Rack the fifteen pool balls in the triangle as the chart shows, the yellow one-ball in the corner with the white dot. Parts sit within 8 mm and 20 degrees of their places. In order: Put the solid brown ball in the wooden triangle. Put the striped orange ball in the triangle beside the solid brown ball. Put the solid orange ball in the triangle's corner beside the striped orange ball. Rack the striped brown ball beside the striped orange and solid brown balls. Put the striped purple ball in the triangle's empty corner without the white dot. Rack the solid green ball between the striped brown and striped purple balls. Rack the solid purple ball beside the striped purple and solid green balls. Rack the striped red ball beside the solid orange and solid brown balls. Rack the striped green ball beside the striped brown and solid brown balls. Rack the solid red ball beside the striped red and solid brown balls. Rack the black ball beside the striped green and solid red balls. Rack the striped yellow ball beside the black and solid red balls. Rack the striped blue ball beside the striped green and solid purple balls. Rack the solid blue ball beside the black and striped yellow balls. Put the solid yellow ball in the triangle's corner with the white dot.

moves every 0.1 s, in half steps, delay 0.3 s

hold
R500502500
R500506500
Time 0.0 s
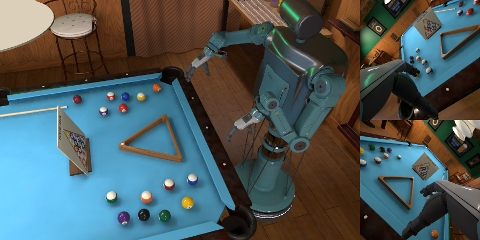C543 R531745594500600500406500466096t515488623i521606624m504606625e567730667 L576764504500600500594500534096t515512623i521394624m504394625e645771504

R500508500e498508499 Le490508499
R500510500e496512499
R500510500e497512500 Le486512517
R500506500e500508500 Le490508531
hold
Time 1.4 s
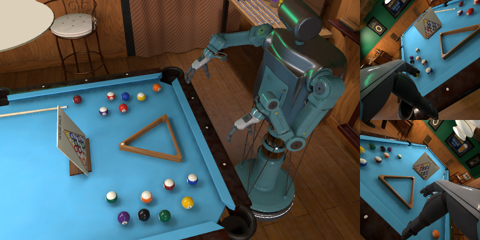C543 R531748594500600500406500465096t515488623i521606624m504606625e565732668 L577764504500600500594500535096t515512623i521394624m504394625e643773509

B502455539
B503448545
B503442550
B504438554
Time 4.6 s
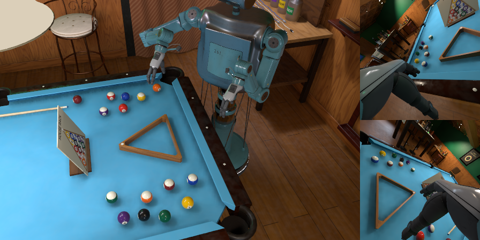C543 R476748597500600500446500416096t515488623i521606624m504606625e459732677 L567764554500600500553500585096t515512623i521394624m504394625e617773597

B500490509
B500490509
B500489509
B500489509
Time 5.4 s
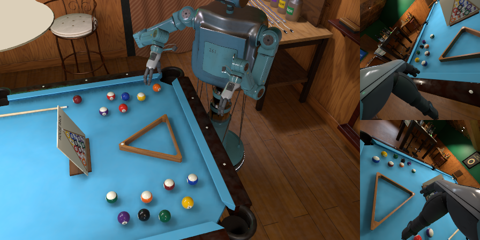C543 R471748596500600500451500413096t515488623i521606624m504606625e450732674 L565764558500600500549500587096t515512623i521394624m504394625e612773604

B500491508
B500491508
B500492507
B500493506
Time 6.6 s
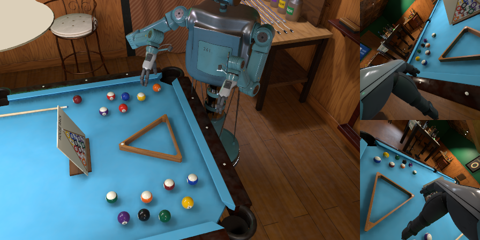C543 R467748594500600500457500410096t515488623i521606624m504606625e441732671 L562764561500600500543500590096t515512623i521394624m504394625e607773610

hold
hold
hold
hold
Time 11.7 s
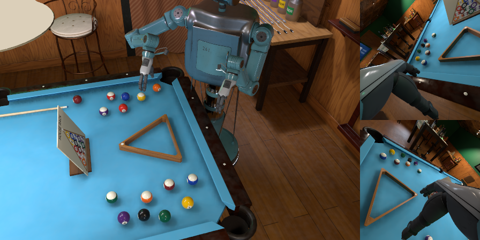C543 R461757591502600509467509406096t515488623i521606624m504606625e439731673 L562764562500600500543500590096t515512623i521394624m504394625e606773611

R408588501503488497500e493486520
R406578510500492500500e495488519
R412564515497496503500e496490517
R426550516496498505500e497492513
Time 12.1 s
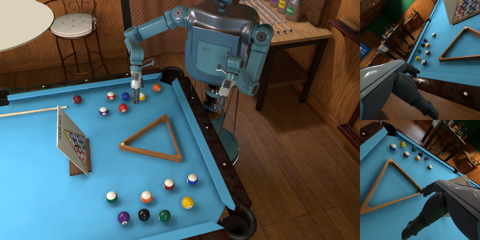C543 R447776589506598518483519403096t515488623i521606624m504606625e438728676 L562764562500600500543500590096t515512623i521394624m504394625e606773611

R446532515498498506500e498494512
R472516508e499496504
R492506504
hold
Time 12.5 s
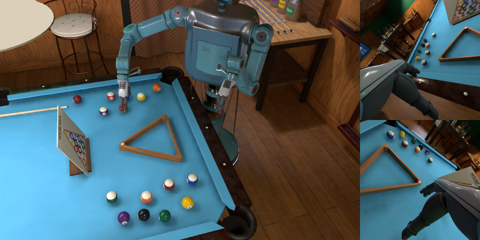C543 R429788592504598517485517403096t515488623i521606624m504606625e437726679 L562764562500600500543500590096t515512623i521394624m504394625e606773611

hold
hold
L494498495498504499500
L486496488494512498500e511496475
L474494481488522495500e522492455
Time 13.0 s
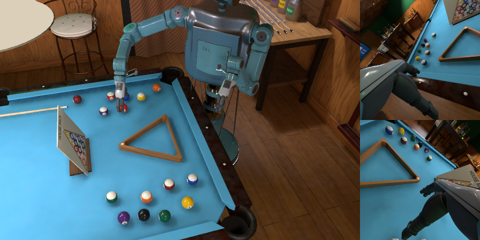C543 R427790593502599517486517402096t515488623i521606624m504606625e437726679 L562764562500600500543500590096t515512623i521394624m504394625e606773611

L468494473486530491500e530484439
L464494468486538488500e534474425
L466496463487542487500e543464414
R500500500 L473502457490542484500e553452406
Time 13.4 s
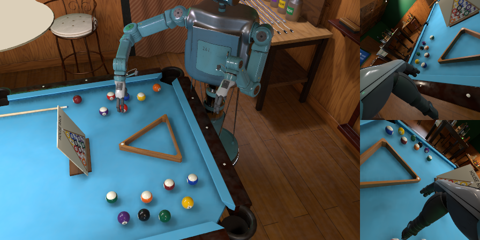C543 R427790593502599517486517403096t515488623i521606624m504606625e437726679 L558764559502600494553504585096t515512623i521394624m504394625e610771603

L487508450493540481500e560438404
L506512443500536479500e568424406
L528510435505528478500e573410413
L552506426510516479500e580400423
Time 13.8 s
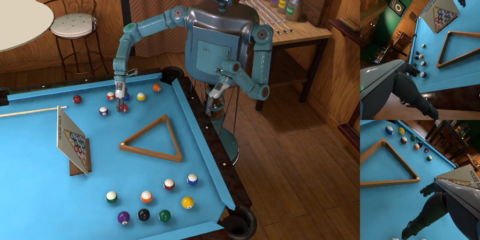C543 R427790593502599517486517403096t515488623i521606624m504606625e437726679 L552763550511598484576502565096t515512623i521394624m504394625e620761583

L572498420513504485500e583394439
L586486418518494491500e583394457
L597472422520486498500e580396476
L600462427519480503500e576404490
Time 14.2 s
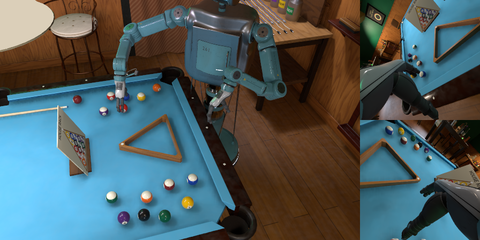C543 R427790593502599517486517403096t515488623i521606624m504606625e437726679 L559765536524596485585487551096t515512623i521394624m504394625e636741567

L598456436516474508500e571414502
L592454446513472513500e565426513
L581454456510474516500e553444518
L567458467508478515500e541458519
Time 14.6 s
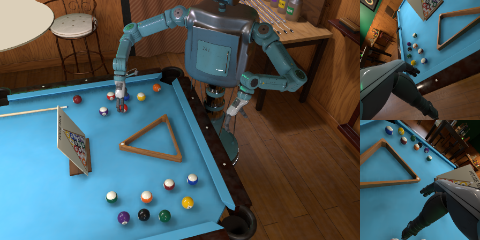C543 R427790593502599517486517403096t515488623i521606624m504606625e437726679 L580759520526597500579479558096t515512623i521394624m504394625e652720564

L548468477505482512500e530468514
L530480486502488507500
L514492493
hold
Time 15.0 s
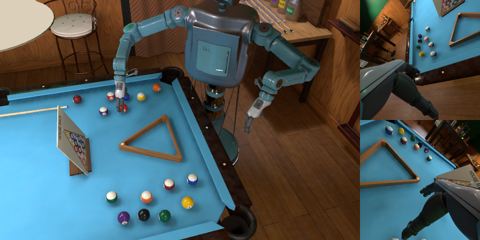C543 R427789593502599517486517403096t515488623i521606624m504606625e437726679 L595750512514598511569482570096t515512623i521394624m504394625e661710568

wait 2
L500502500
R500498500 L500506500e500508500
L500512500e498520499
Re496510502 L500518500e497530497
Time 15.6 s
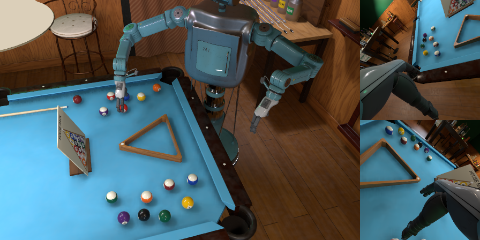C543 R427789593502599517486517403096t515488623i521606624m504606625e437726679 L598748511512599512567483572096t515512623i521394624m504394625e662709568

Re495512503 L498522499e497534497
Re495514503 L499528502e500536497
R500498500e492518504 L500532500e500540497
Re492520504 L500534500e500542497
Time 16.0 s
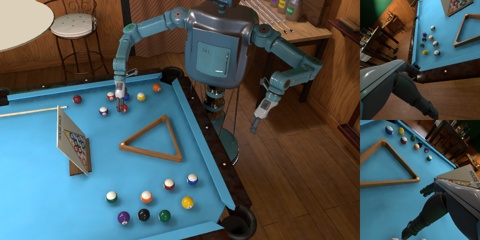C543 R427789593502599517486517402096t515488623i521606624m504606625e436728680 L598751511512599512567483572096t515512623i521394624m504394625e662715568

Re492522504 L500538500e498546496
Re492522504 L500540500502500501500e501546496
Re490524502 L500544500e501548496
Re490526502 L500544500e501548496
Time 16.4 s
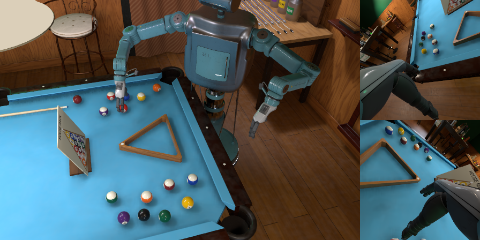C543 R427789593502599517486517402096t515488623i521606624m504606625e434732680 L598758511512599512567483572096t515512623i521394624m504394625e662724567

Re492526501 L500544500e501550496
Re492526501 L500544500e501548496
Re492526501 L500544500e501546496
Re493528499 L500542500e501546496
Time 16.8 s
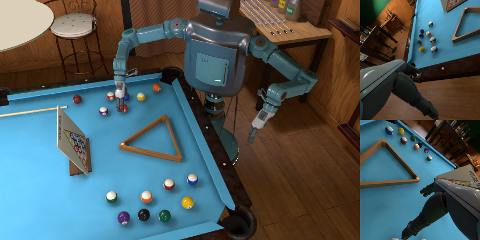C543 R427789593502599517486517402096t515488623i521606624m504606625e432738681 L598768511511599513567483572096t515512623i521394624m504394625e662734566

R500500500e493526499 L500540500e501544496
Re493526499 L501536498e501542496
Re493526496 L500534500e502540494
Re493524496 L500530500e502538494
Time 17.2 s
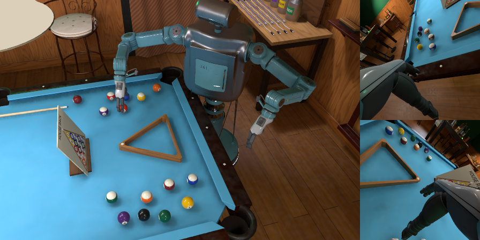C543 R427789593502599517486517402096t515488623i521606624m504606625e431743680 L598777511511599513567483572096t515512623i521394624m504394625e663744566

R500502500e494520498 L500524500e501532496
Re497516497 L502520501e500526497
R500502500 L502514501e500522500
L500510500e498516499
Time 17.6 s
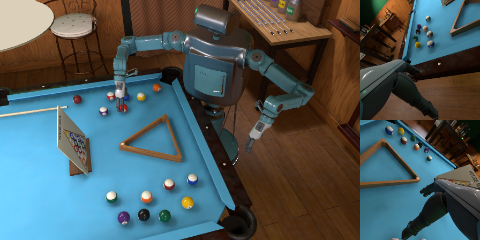C543 R427789593502599517486517402096t515488623i521606624m504606625e429748680 L598784510511599513567483572096t515512623i521394624m504394625e663752565

hold
hold
hold
L500502500
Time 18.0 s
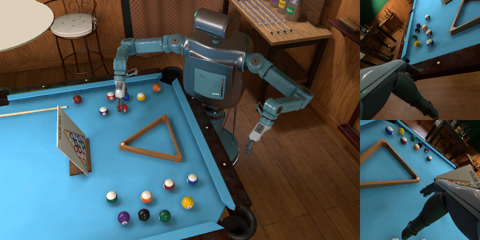C543 R427789593502599517486517402096t515488623i521606624m504606625e429750680 L598786511511599513567483572096t515512623i521394624m504394625e663755564

hold
Rt500501500i500499500m500499500
R495502503t500506501i500494501m500493500
R488502508500502500500t500511501i500489501m500488500
R473504517499504502500t500515501i500486501m500488500
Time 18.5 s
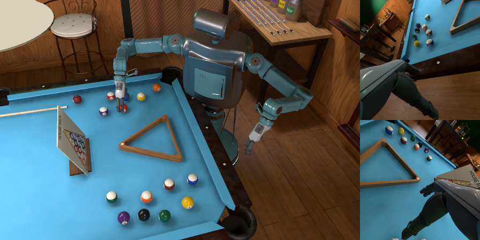C543 R427789593502599517486517403096t515488623i521605624m504606625e429750680 L598786511511599513567483572096t515512623i521394624m504394625e663755564

R458508525496508502500t500513500i500488500m500488500
R441510536495516503500t500502500i500499500m500499500
R426512545493526505500t500506500i500496500m500496500
R415514552491532508500t500503500m500497500
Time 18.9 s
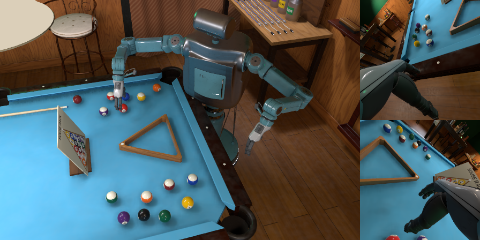C543 R421790596502599516482516403073t515503624i521590626m504593625e429748684 L598787511511599513567483572096t515512623i521394624m504394625e663755564

R413514555491536508500m500495500
R411514556489536507500i500500499m500499500
R410516558488538508500t500507500i500497500m500498500
R408516556489538509500t499500500i501500500m500499500
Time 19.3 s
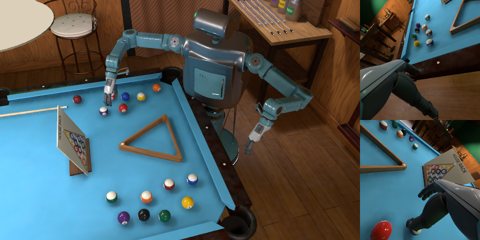C543 R404793607500600509461509408065t515507624i521587626m504588625e432740694 L598786511511599513567483572096t515512623i521394624m504394625e663755565

R411516556489536509500t500499500i500499500m500498500
R411516556489536509500
R411516556491536508500
R410514555491536508500
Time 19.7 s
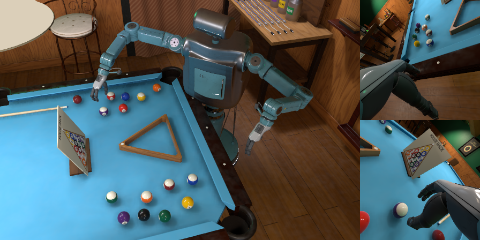C543 R385796618496600502438499422062t515509624i522586625m504587625e434733700 L598787511511599513567483572096t515512623i521394624m504394625e663755565

R410516555489538509500
R411516553489536509500
R413518555491534508500
R421522548492526506500
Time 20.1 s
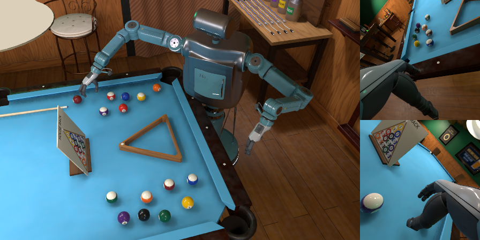C543 R366799630490599496419489442063t515508624i521586625m504586625e434733700 L598787511511599513567483572096t515512623i521394624m504394625e663755565

R434526536496516505500
R456528521
R478524508
R493516502
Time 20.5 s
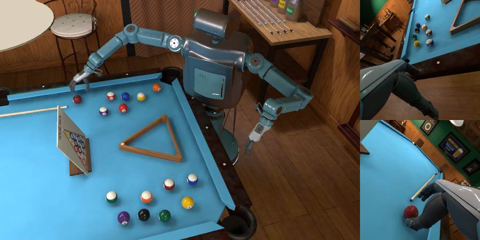C543 R349804640485599493410483459063t515508624i521586625m504586625e432740697 L598786511511599513567483572096t515512623i521394624m504394625e663755564

hold
R500502500
hold
hold
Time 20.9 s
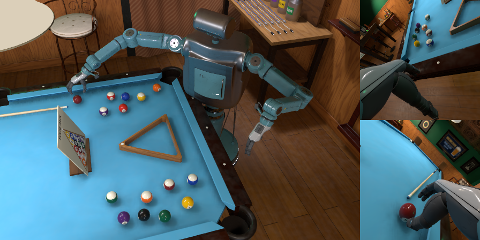C543 R346807641484599493410483460063t515508624i521586625m504586625e432743695 L598787511511599513567483572096t515512623i521394624m504394625e663755564

R498508499
R494518498
R490534497
R488546495499500502500
R490548497
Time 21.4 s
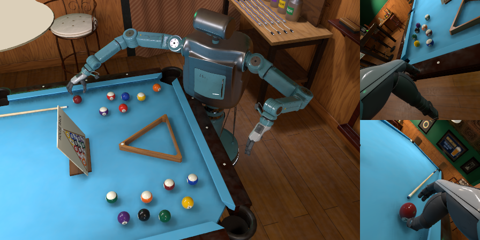C543 R346809641484599493410483459063t515508624i521586625m504586625e432744694 L598787511511599513567483572096t515512623i521394624m504394625e663755564

R493542496
R496530499
R497518500
R497508500
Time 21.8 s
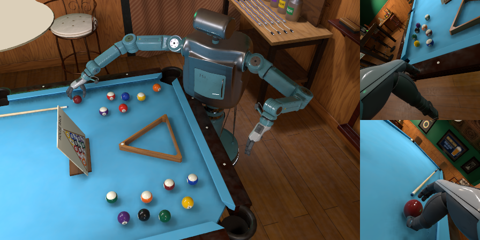C543 R343819640484598492410482459063t515508624i521586625m504586625e431751689 L598787511511599513567483572096t515512623i521394624m504394625e663755564

hold
hold
R500500500
Rt500501500i500498500m500499500
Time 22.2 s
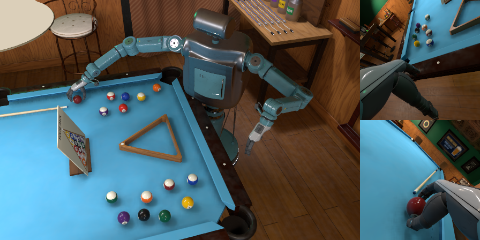C543 R343821640484598492410482460063t515508624i521586625m504586625e431753688 L598787511511599513567483572096t515512623i521394624m504394625e663755564

R500502500t500505500i500494500m500495500
R502504501
Rt500505500i500495500m500495500
Rt500504500i500495500m500495500
Rt500499500i500500501m500495500
Rt500501500i500499500m500499500
Rt500507500i500496500
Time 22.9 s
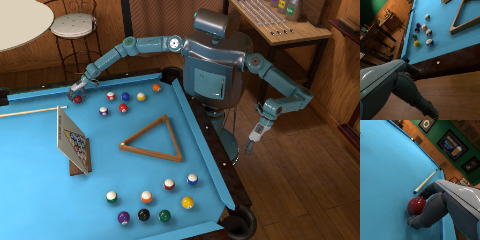C543 R343822640484598492410482460054t515512624i521581625m504581625e431753688 L598787511511599513567483572096t515512623i521394624m504394625e663755564

Rt500513499i500493499m500498499
Rt501515499i500492499m500496499
hold
R500494500t501514498i499490499m500494499
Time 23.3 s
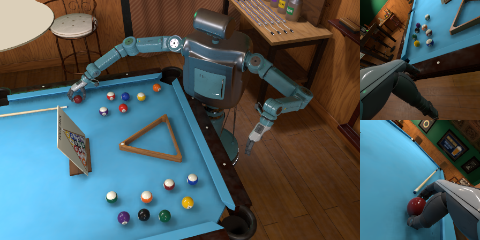C543 R343822640484598492410482460053t515512625i521579626m504580626e431753688 L598787511511599513567483572096t515512623i521394624m504394625e663755564

R500486500
R500468500
R501450498
R513432490501494498500
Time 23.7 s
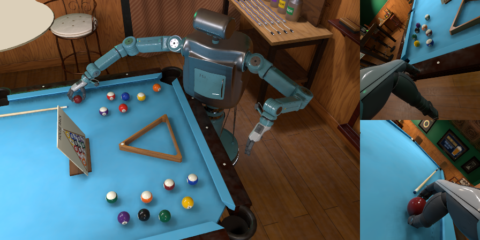C543 R343821640484598493410482459051t515513624i521579625m504579625e431753688 L598787511511599513567483572096t515512623i521394624m504394625e663755564

R531424476504486495500
R552434457507476495500
R572456443509470492500
R582474433509466492500
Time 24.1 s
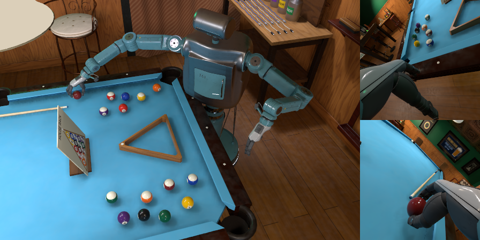C543 R346808638485599493412484455051t515513624i521579626m504579625e431745693 L598786511511599513567483572096t515512623i521394624m504394625e663755564

R585482430509464492500
R587486430511464491500
R589488428511464491500
R586490428509464492500
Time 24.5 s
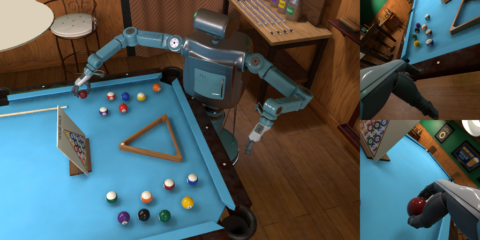C543 R363801625491600497425492435051t515513624i521579626m504579625e432741695 L598787511511599513567483572096t515512623i521394624m504394625e663755564

R586490428509464492500
R587488430511464491500e490520463
R587488430511466491500e491522458
R586486428509466492500
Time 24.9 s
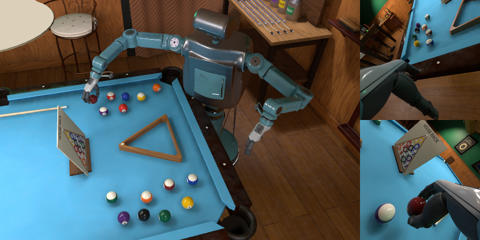C543 R381799610497600504444501417051t515513624i521579626m504579625e431744691 L598787511511599513567483572096t515512623i521394624m504394625e663755564

R587490430509464492500
R585488430509466492500
R583490432509470492500
R575490438507478495500
